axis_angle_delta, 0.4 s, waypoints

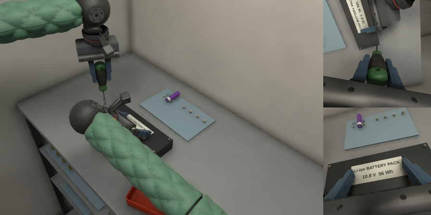R 826 -86 56, 61 -44 -65, -59 -81 0, 100. L 869 22 194, 0 0 -100, -43 90 0, 32. Base. Camera 208 -237 698, 74 8 -67, 14 -99 4

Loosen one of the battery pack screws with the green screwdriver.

right position: 0.1 0.0 -0.4; rotation: 0.66 0.74 0.13 0.4
left position: 0.2 -0.2 -0.4; rotation: 0.01 0.00 1.00 53.5; gripper: 0.0
base: 0.0 0.0 0.0
